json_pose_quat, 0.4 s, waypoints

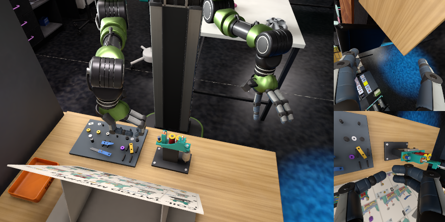R 557 -11 987, -1 50 -87, -7 87 49, 11, tips 0 -15 129, 12 14 130, -12 14 131. L 413 403 1009, 61 33 -72, -63 -34 -69, 126, tips 0 75 145, 12 -74 147, -12 -74 147. Base. Camera 952 165 1533, -68 -13 -72, -20 98 1
{"right": {"position": [0.557, -0.011, 0.987], "rotation": [0.003, -0.037, 0.966, 0.256], "gripper": 0.011, "thumb": [0.000, -0.015, 0.129], "index": [0.012, 0.014, 0.130], "middle": [-0.012, 0.014, 0.131]}, "left": {"position": [0.413, 0.403, 1.009], "rotation": [0.323, -0.797, 0.474, -0.191], "gripper": 0.126, "thumb": [0.000, 0.075, 0.145], "index": [0.012, -0.074, 0.147], "middle": [-0.012, -0.074, 0.147]}, "base": [0.000, 0.000, 0.000]}

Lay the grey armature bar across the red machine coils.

{"right": {"position": [0.564, -0.109, 0.944], "rotation": [0.109, 0.283, 0.884, 0.355], "middle": [-0.012, 0.014, 0.130]}, "left": {"position": [0.413, 0.404, 1.008], "rotation": [0.322, -0.796, 0.475, -0.189]}, "base": [-0.001, 0.000, 0.000]}
